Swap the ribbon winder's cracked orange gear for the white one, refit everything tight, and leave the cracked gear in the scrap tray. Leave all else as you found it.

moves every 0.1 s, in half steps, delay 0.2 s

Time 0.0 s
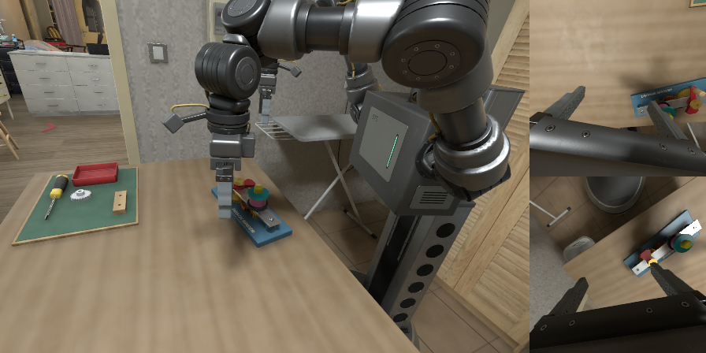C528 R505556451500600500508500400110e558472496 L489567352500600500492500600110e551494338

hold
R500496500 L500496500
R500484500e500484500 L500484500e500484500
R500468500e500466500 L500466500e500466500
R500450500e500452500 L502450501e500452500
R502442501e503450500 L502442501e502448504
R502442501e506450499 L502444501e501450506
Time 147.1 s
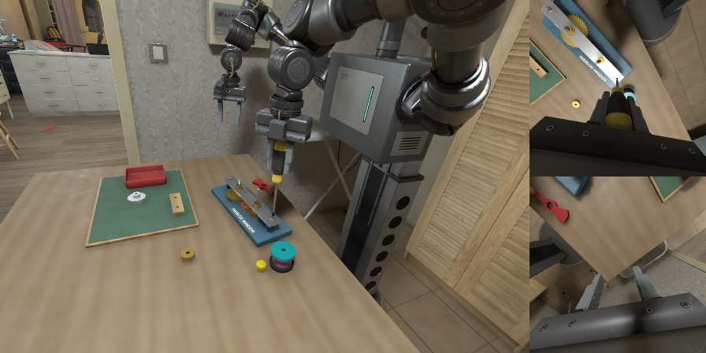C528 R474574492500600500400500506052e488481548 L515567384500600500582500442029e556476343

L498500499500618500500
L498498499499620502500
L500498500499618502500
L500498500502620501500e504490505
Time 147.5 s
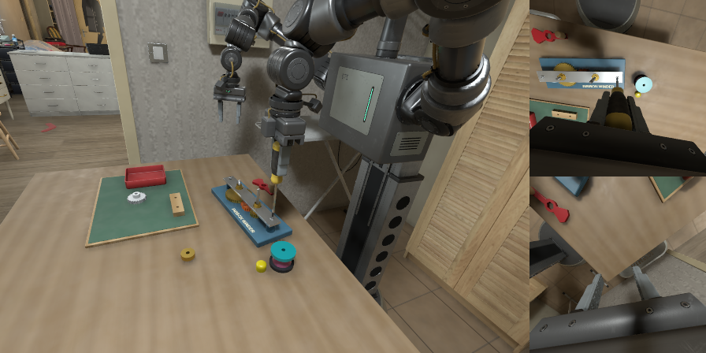C528 R474574492500600500400500506052e488481548 L514567384500600500516500401029e557474344

L500500500500620500500
L497500500500620500500
L497500500500618500500e501492508
L497498500500618500500
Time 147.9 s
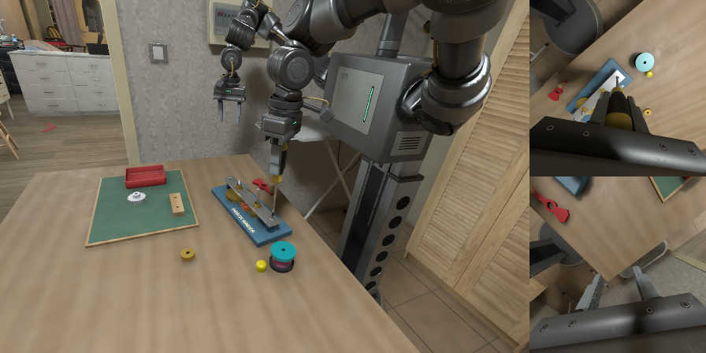C528 R474573492499600500400500506052e488481548 L514567384500600500440500420029e557473345

L499498502502618501500
L500500503502610501500e501492506
L502510501500574500500
L500516500500526500500
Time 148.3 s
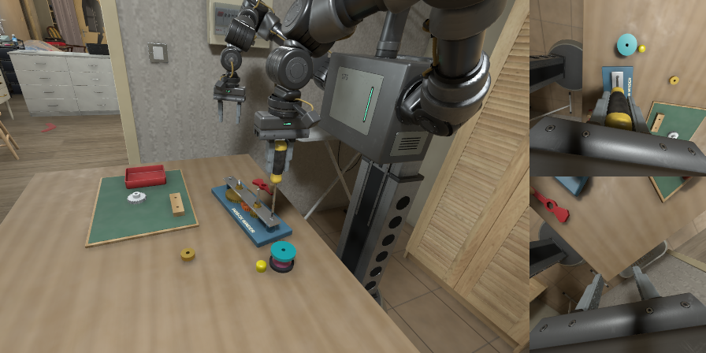C528 R474573492500600500400500506052e488481548 L514567384500600501401500485029e557471346

L500516500500462500500
L501508498500416500500
L501508498500388500500e497512490
L502508497503380500500e499512492
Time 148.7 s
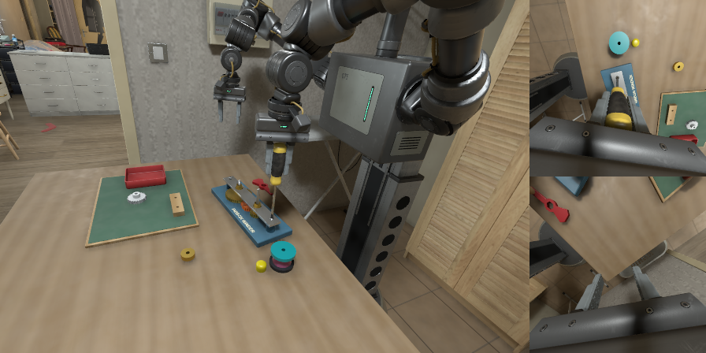C528 R474573492499600500400499506052e488481548 L514568384500600500404499474029e556472347

L501508498501378498500
L503508500501378498500
L503508500501378498500
L503508500501380498500e497512493
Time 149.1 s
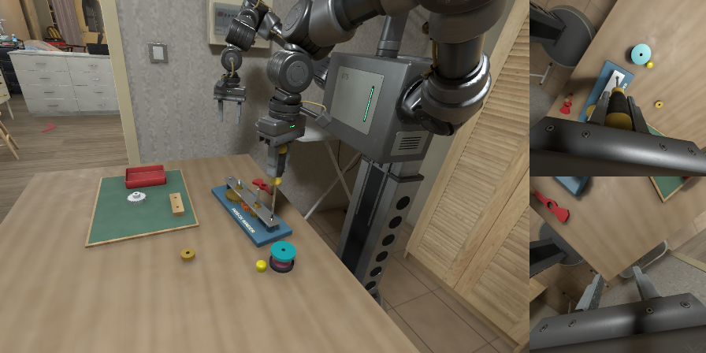C528 R474574492499600500400499506052e488481548 L514568384499600500451500413029e556474345

L503508500501380498500e498508496
L504508501501380498500e496510495
L504508501501380498500e496512492
L503508502501378498500e495512494
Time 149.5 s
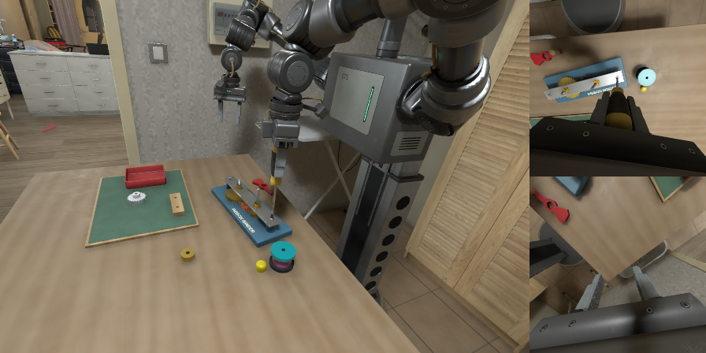C528 R474573492499600500400499506052e488481548 L514568384499600500527500404029e556475344

L502508501501380498500e495512494
L502508501501380498500e495514494
L502508501502380497500e495514494
L502508501502378497500e495512494
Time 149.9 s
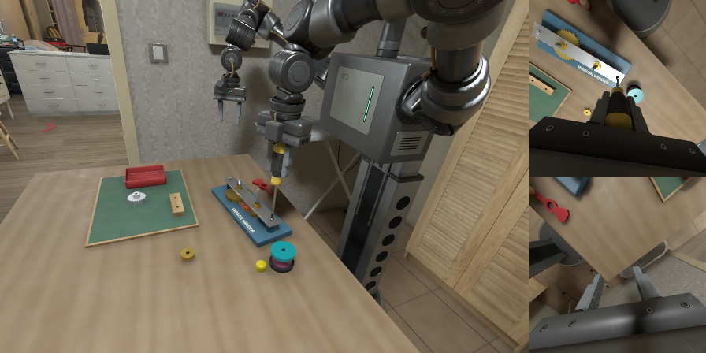C528 R474574492499600500400499506052e488481548 L514568384499600499588501453029e556476343

L500508503503378500500e495512494
L500508503503380500500e495514494
L500508503503382500500e495514494
L499508502503382500500e495514494
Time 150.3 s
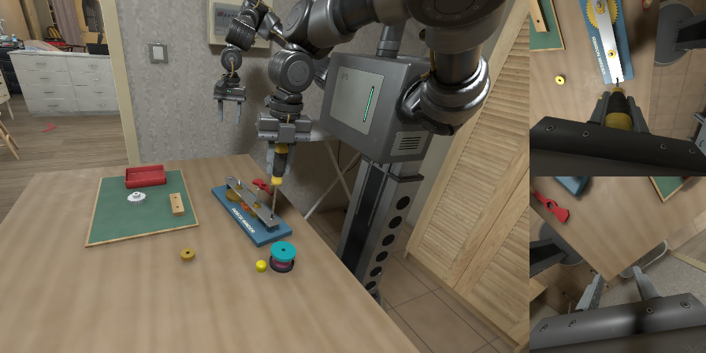C528 R474573492499600500400499506052e488481548 L514568385499600499595501531029e555477343

L499508502503378500500e495514494
L499508502503378500500e496516492
L499508502503378500500e496516492
L498508499503388500500e496514492
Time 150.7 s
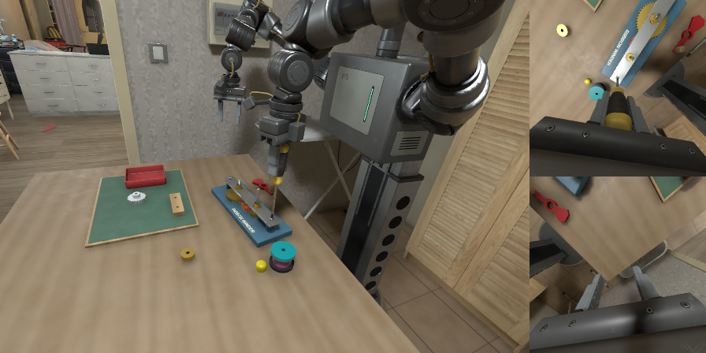C528 R474574492499600500400499506052e488481548 L514568385499600499545501589029e554479342

L500508500503426500500
L500508500503466500500
hold
hold
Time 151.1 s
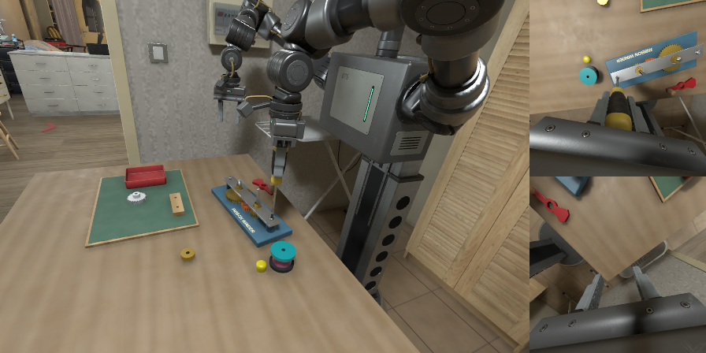C528 R474573492499600500400499506052e488481548 L514568385499600499494501600029e554480342

L500498500
L500490500503506500500
L502488501503542500500
L502492501500584500500
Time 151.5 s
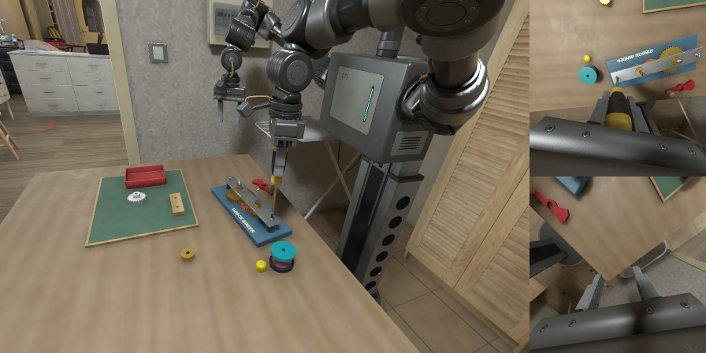C528 R474574492500600500400500506052e488481548 L514568385500600500495500600029e554480341

L503496502499610502500e503488507
L502498501499616502500
L503500500500618500500
L501500498500620500500e504492505
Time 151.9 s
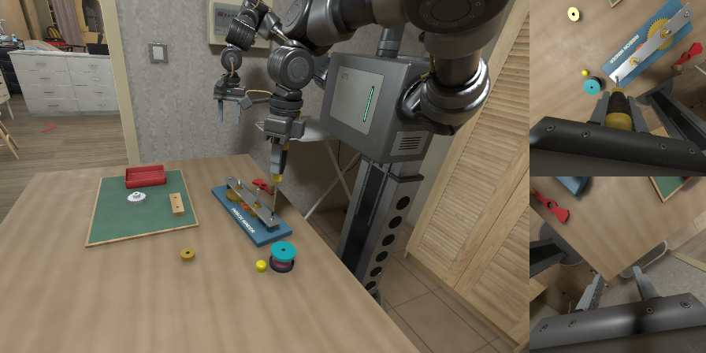C528 R474573492500600500400500506052e488481548 L514567385499600500564500577029e555478342

L501500498500618500500
L501498498499618502500
L503500500499618502500e504490505
L501500498500620500500
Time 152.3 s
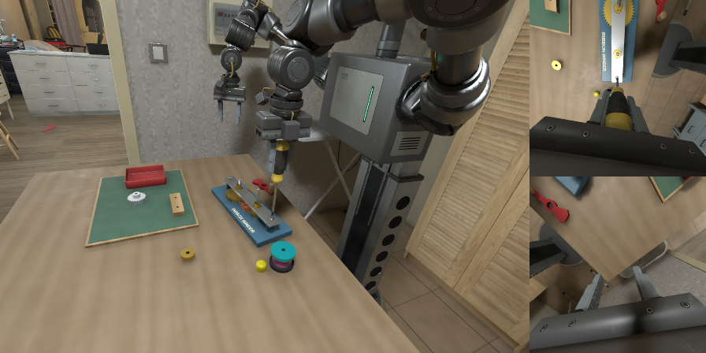C528 R474574492500600500400500506052e488481548 L514567385500600500598500518029e556477342

L501500498500618500500
L500498497500618500500e504492505
L500498497499618502500
L500498497500620500500
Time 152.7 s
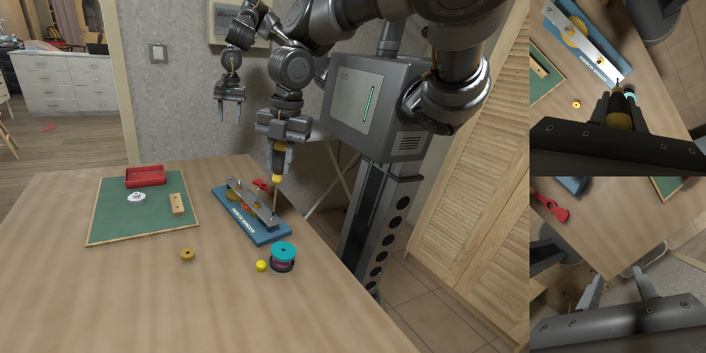C528 R474574492500600500400500506052e488481548 L515567384500600500582500443029e557476343

L500500500500620500500e502492504
L498500499500618500500
L498500499500618503500
L497498500502618501500e504490505
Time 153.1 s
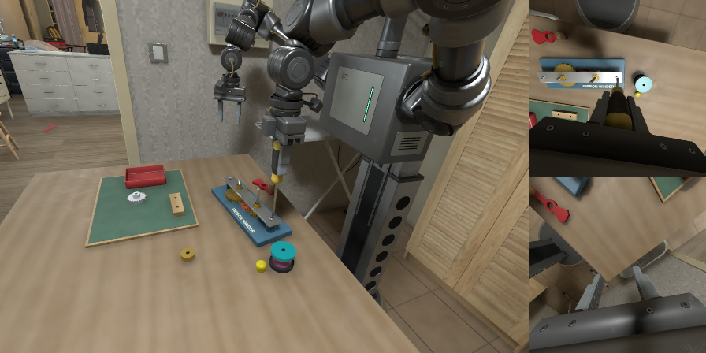C528 R474573492499600500400500506052e488481548 L514567384500600500516500401029e557474344

L500498500500620500500
L500498500500618500500
L499500502500618500500e501492508
L497500500500618500500
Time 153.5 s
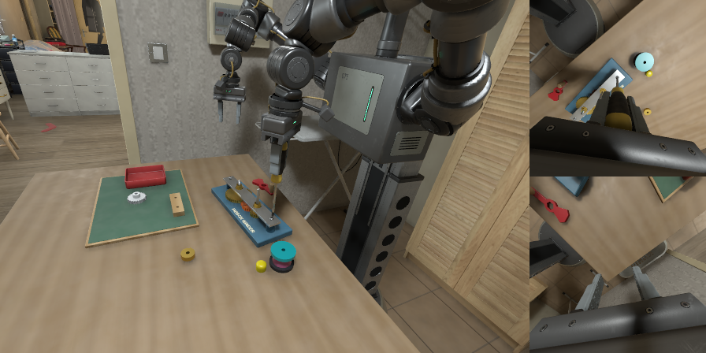C528 R474574492500600500400500506052e488481548 L514567384500600500440500420029e557472345

L499500502500620500500
L499500502502612501500e501492508
L499508502502574501500
L500516500500526500500
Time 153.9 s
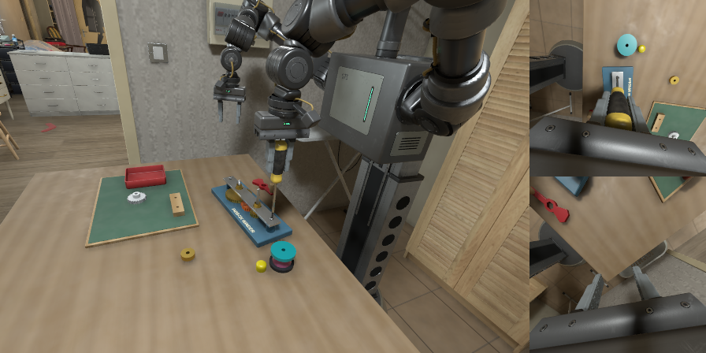C528 R474574492500600500400500506052e488481548 L514567384500600500401500485029e557471347

L502516501500462500500
L501508498500414500500
L501508498500388500500
L502508497501382498500e497512490
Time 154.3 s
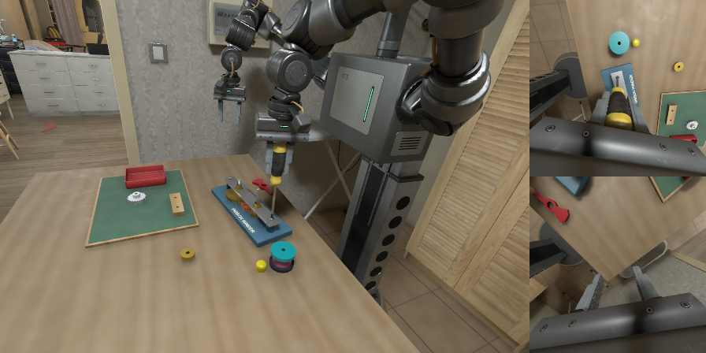C528 R474573492499600500400499506052e488481548 L514568384500600500404499473029e557472347

L502508497501380498500e497508493
L504508498501380498500e499510492
L503508500501380498500e496512492
L503508500501380498500e495512494
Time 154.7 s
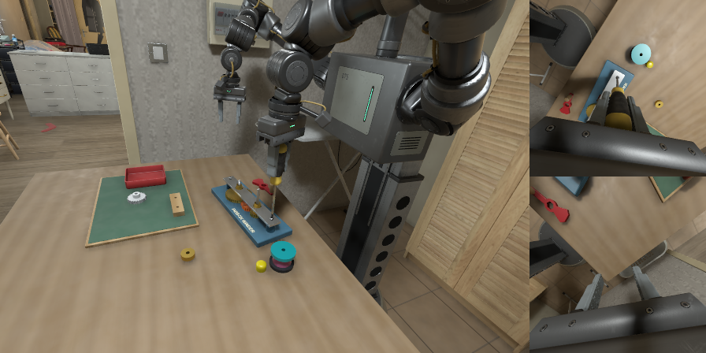C528 R474574492499600500400499506052e488481548 L514568384499600500451500413029e557473345

L503508500501380498500e495512494
L504508501501378498500e495514494
L504508501501380498500e495514494
L503508502501380498500e495514494
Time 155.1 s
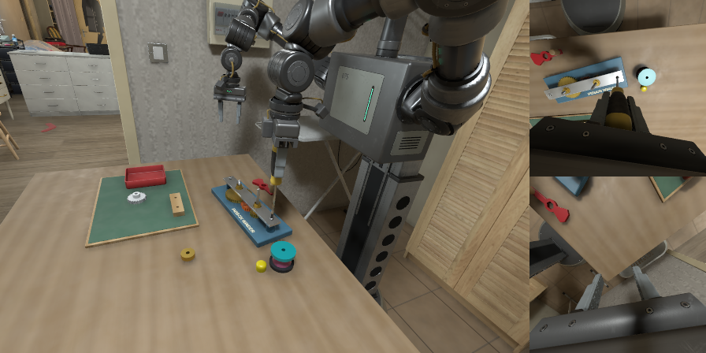C528 R474574492499600500400500506052e488481548 L514568384499600500528500404029e556474344

L503508502502380497500e495514494
L502508501502378497500e495514494
L502508501504380498500e496514492
L503508502502382497500e495514494
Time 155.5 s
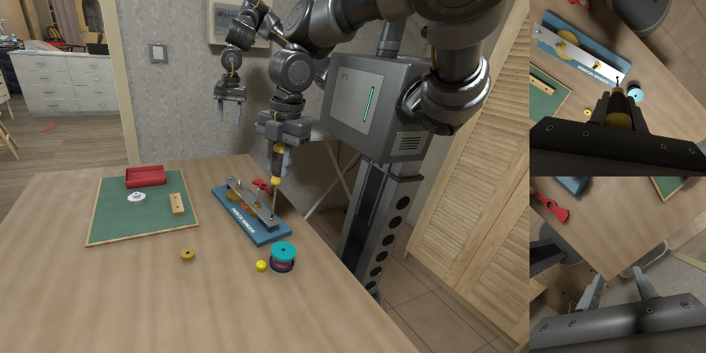C528 R474574492499600500400499506052e488481548 L514568384499600499589501454029e556476343

L502508504501380498500e493514493
L500508503503380500500e495514494
L500508503504380498500e496514492
L499508502504380498500e496514492
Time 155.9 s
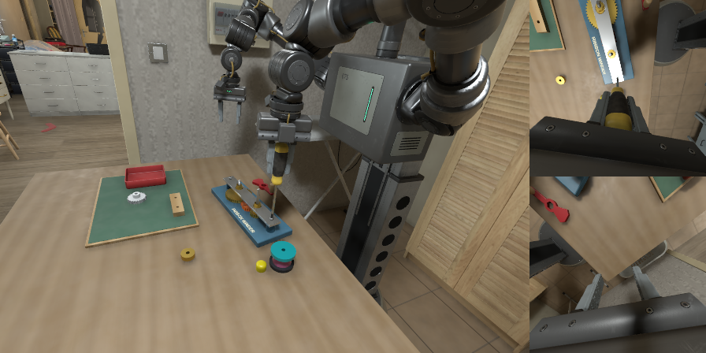C528 R474573492499600500400499506052e488481548 L514568385499600499595501530029e555477343

L499508502503378500500e496514492
L499508502503378500500e496514492
L499508502503380500500e497514490
L499508502503388500500e496514492
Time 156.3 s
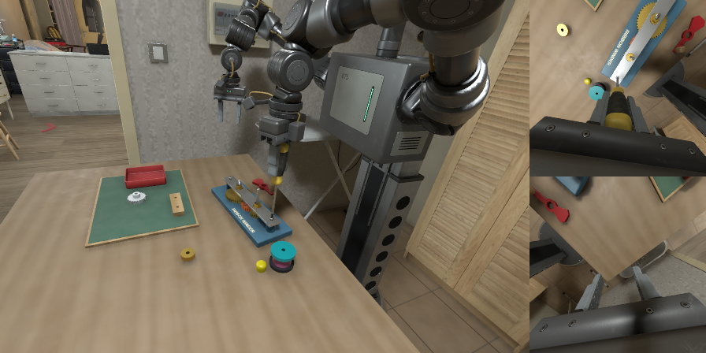C528 R474573492499600500400499506052e488481548 L514568385500600499544501590029e554479342

L500508500503424500500
L500508500
hold
L500508500503498500500
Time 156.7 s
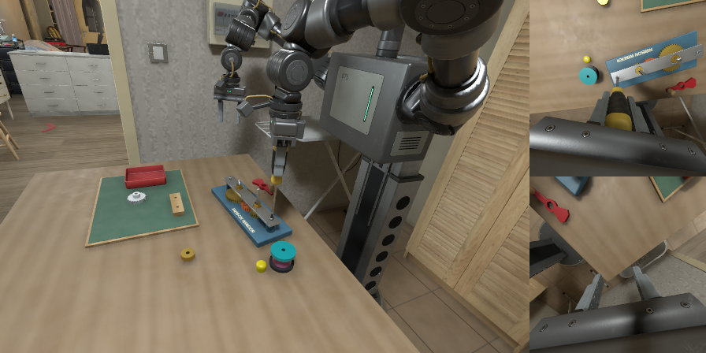C528 R474573492499600500400499506052e488481548 L514568385500600499494501600029e554480342

hold
L499502502
L499494502
L500488503503522500500
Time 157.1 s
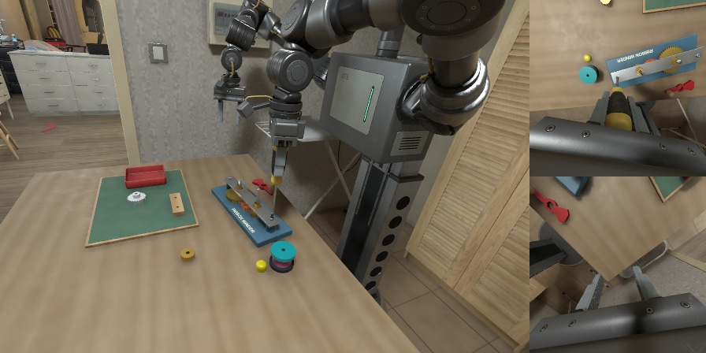C528 R474574492499600500400499506052e488481548 L514568385500600500493500600029e554480342

L502488501502566501500
L504494501500600500500e507488505
L503498500499616502500
L503500500500618500500
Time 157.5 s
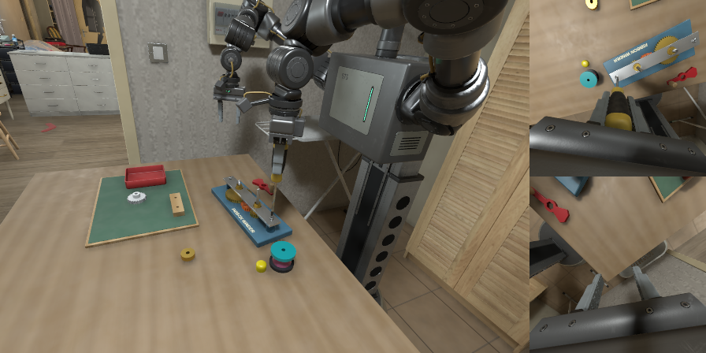C528 R474573492500600500400500506052e488481548 L514566385500600500529500596029e555479342

L501500498500618500500e502490504
L501500498500618500500
L501498498499618502500
L503500500499620502500e505492503
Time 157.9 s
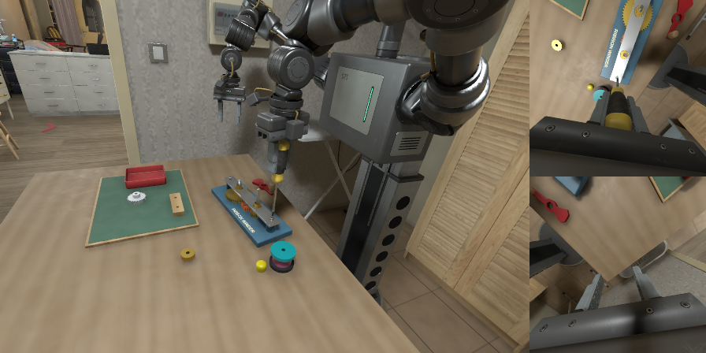C528 R474573492500600500400500506052e488481548 L514566385500600500588500547029e556477343

L501500498500618500500
L501500498500618500500
L501498498500620500500e504490505
L500498497499618502500
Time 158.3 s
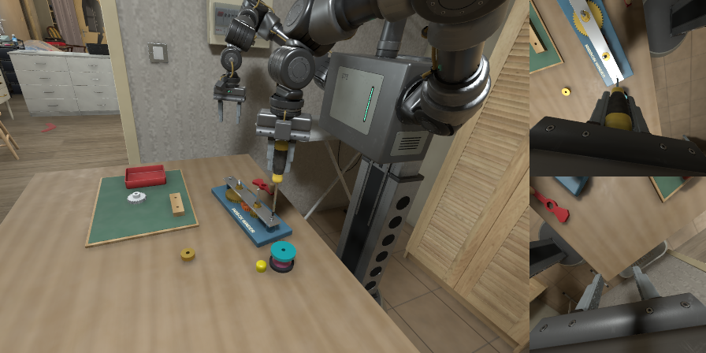C528 R474574492500600500400500506052e488481548 L515567384500600500595500469029e556476343

L498498499500618500500
L500500500500618500500e504492505
L498500499500620500500
L498500499502620501500
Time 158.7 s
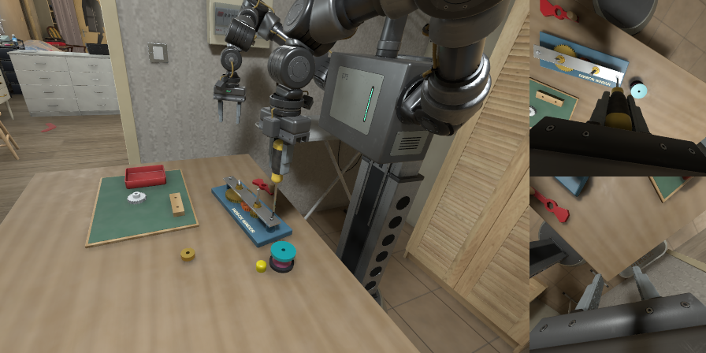C528 R474574492500600500400500506052e488481548 L514566384500600500544500410029e557474344

L498498499502620501500e504492505
L498500499502618501500
L498500499499618502500
L499500502499618502500e500490510
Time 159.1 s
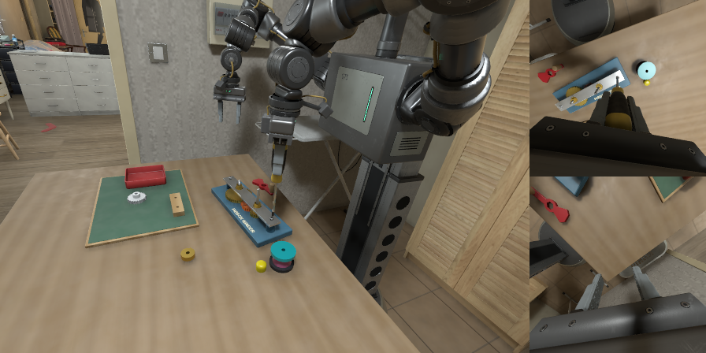C528 R474573492500600500400500506052e488481548 L514566384500600500466500406029e558473345

L499498502500618500500
L499498502500620500500
L499498502500616500500e501490508
L499504502500594500500
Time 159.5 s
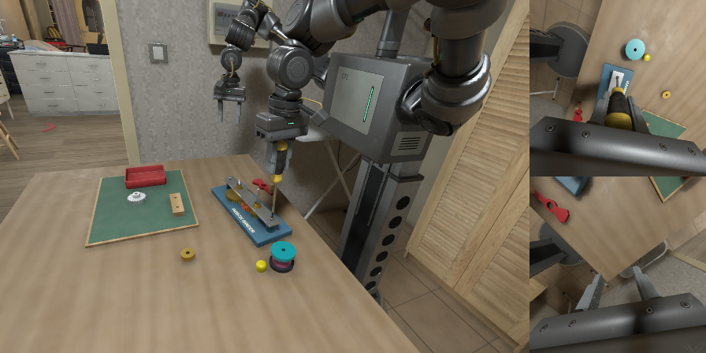C528 R474574492500600500400500506052e488481548 L514566384500600500409500458029e558471346

L502514501500552500500
L502518501500494500500
L501512498500434500500
L501508498500394500500e496510492
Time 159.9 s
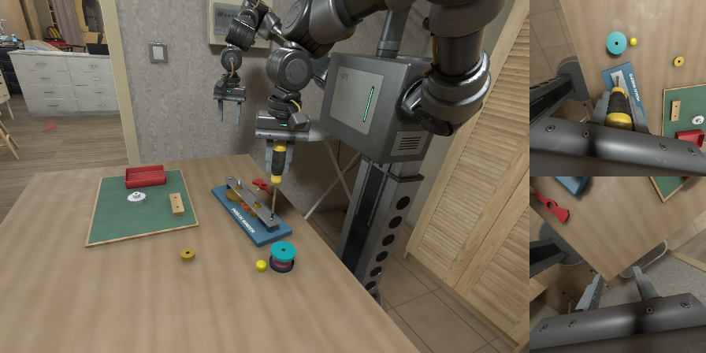C528 R474574492500600500400500506052e488481548 L514568384500600500400500496029e557471347

L502508497501376498500e499510492
L502508497501376498500e499510492
L502508497501376498500e497514490
L503508500501374498500e496514492
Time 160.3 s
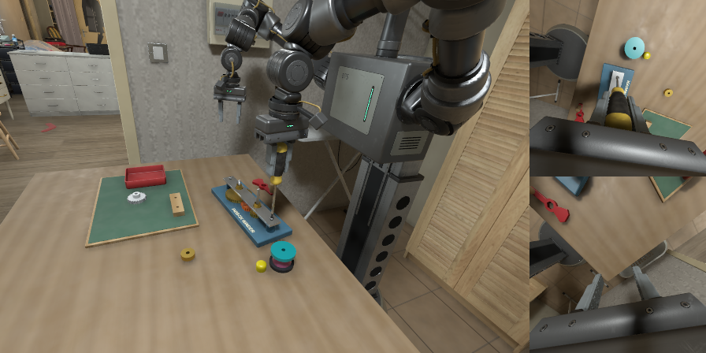C528 R474574492500600500400500506052e488481548 L514568384499600500429500429029e557472346

L503508500501374498500e495512494
L504508501501374498500
L504508501501374498500
L504508501501374498500
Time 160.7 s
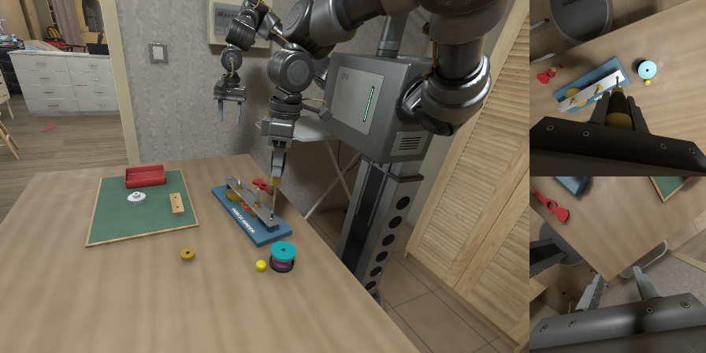C528 R474573492499600500400499506052e488481548 L514568384499600500504500400029e557474344

L503508500502374497500e495514494
L502508501502376497500e494510498
L502508501502374497500e494510498
L503508502501374498500e493512495
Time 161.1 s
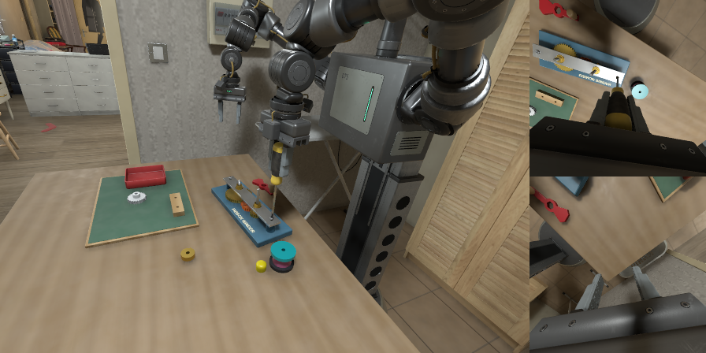C528 R474574492499600500400499506052e488481548 L514568384499600500577501436029e556475343

L503508502501376498500e495514494
L502508501501400498500e493512495
L502508501502444497500
hold
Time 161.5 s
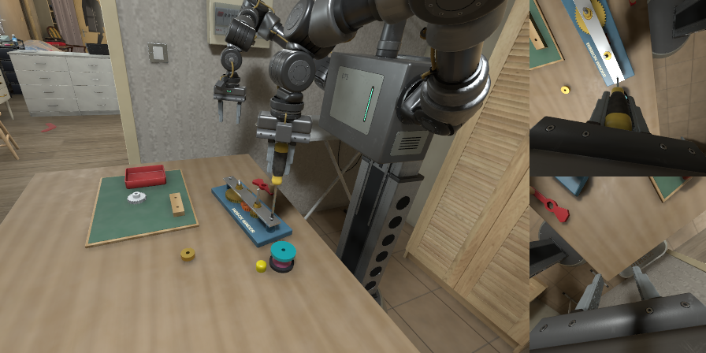C528 R474574492499600500400499506052e488481548 L514568385499600499600501509029e556477343

hold
hold
R510514490 L502496501
R521532481 L502486501503496500500
R534548470 L492478504503484500500
